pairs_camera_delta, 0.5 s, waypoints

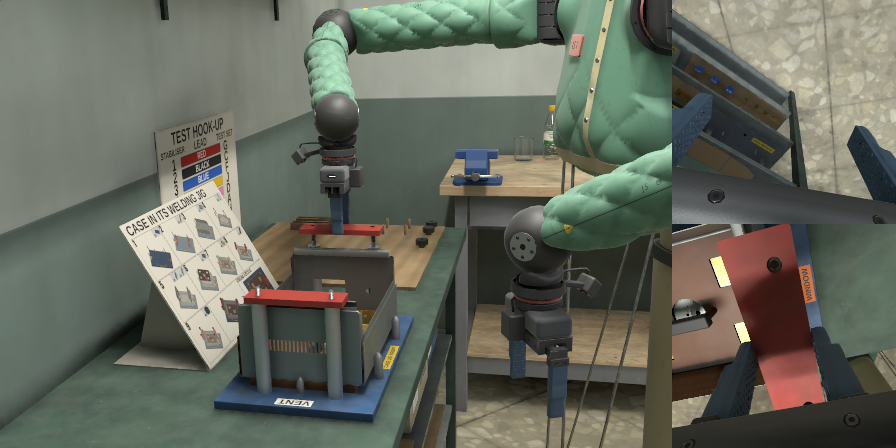R 10 2 1496, 4 97 24, 24 -25 94, 44. L 271 222 1047, 4 97 24, 18 23 -96, 110. Base. Camera 583, -4 -97 -24

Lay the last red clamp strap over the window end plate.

R: position x=+1 y=+10 z=+2 grip=-10 | L: position x=+0 y=+0 z=+0 rotation rx=-0.1 ry=+0.0 rz=+0.0 | base forward=+0 left=+0 turn_left=+0.0
